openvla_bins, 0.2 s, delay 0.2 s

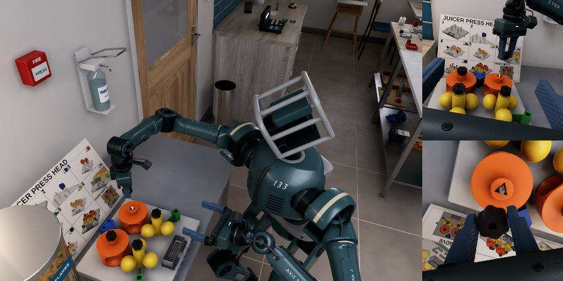R -304 181 1160, -4 77 64, 23 63 -74, 35. L -44 232 957, -90 -25 36, 44 -48 76, 110. Base. Camera 1078, 4 -78 -62

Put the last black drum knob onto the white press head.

128 129 127 128 127 127 0 128 128 128 128 128 128 255 128 128 128
